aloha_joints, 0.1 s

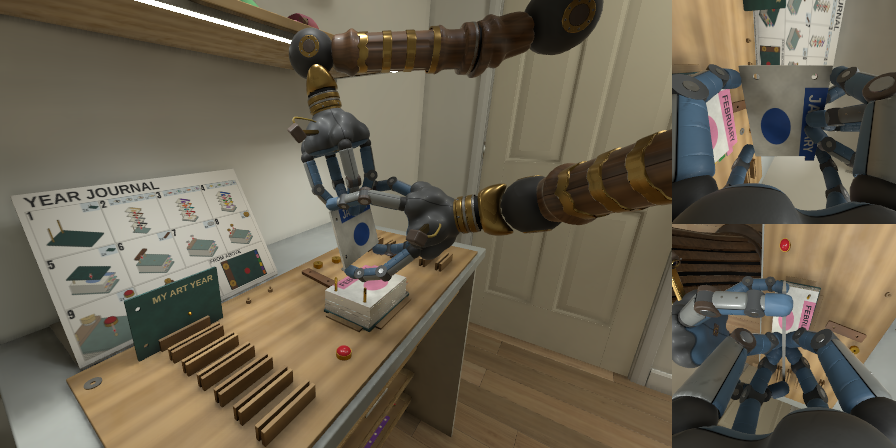R joints -9 28 -29 65 21 -104 73, 579 33 1023, -29 -4 -96, 77 -61 -21, 5, tips 0 -13 178, 13 0 178, 1 12 178, -12 -1 178. L joints -41 -10 -6 75 -89 -53 -26, 558 31 981, 95 13 -29, 11 73 68, 153, tips 0 89 179, 84 0 179, 0 -84 179, -89 0 179. Torso joints 742. Base. Camera 249 504 1168, 59 -75 -30, -79 -61 -1
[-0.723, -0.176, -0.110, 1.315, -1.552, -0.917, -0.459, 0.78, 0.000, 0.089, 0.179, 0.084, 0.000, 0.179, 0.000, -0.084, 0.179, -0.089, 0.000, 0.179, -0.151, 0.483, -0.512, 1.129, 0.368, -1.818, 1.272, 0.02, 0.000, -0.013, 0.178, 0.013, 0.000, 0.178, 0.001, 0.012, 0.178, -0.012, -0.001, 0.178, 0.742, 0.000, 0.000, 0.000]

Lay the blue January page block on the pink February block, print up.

[-0.724, -0.176, -0.110, 1.315, -1.552, -0.918, -0.458, 0.72, 0.000, 0.082, 0.179, 0.076, 0.000, 0.179, 0.000, -0.074, 0.179, -0.079, 0.000, 0.179, -0.151, 0.483, -0.512, 1.130, 0.368, -1.819, 1.272, 0.00, 0.000, 0.000, 0.170, -0.004, -0.007, 0.168, -0.005, -0.007, 0.166, 0.006, 0.005, 0.167, 0.742, 0.000, 0.000, 0.000]
